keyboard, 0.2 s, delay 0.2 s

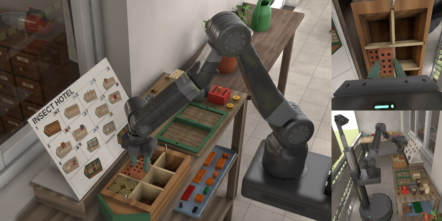R -88 1052 1165, 0 100 0, 89 0 -45, 37. Base. Camera 1995, 0 58 82, 100 0 0

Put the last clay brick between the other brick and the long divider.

> a1 f2 x5
